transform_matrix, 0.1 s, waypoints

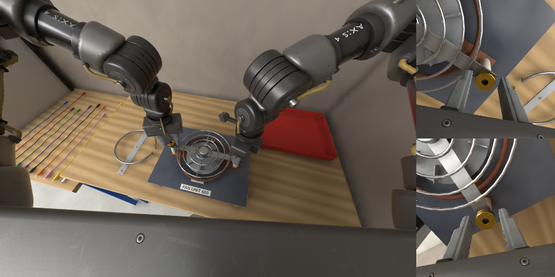R 351 -90 156, 0 0 -100, 88 -47 0, 38. L 397 157 156, 0 0 -100, -20 98 0, 38. Base. Head 3 55. Camera 122 4 583, 57 3 -82, 5 -100 0
right matrix: 0.471 0.882 -0.004 0.351 0.882 -0.471 0.003 -0.090 0.001 -0.005 -1.000 0.156; gripper: 0.038
left matrix: -0.979 -0.202 0.001 0.397 -0.202 0.979 0.003 0.157 -0.002 0.003 -1.000 0.156; gripper: 0.038
base: 0.000 0.000 0.000
head: 0.052 0.962

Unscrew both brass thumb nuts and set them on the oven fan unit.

right matrix: 0.873 0.488 -0.001 0.351 0.488 -0.873 0.004 -0.090 0.001 -0.005 -1.000 0.157
left matrix: -0.932 0.363 0.002 0.398 0.363 0.932 0.002 0.156 -0.001 0.003 -1.000 0.156
head: 0.057 0.958
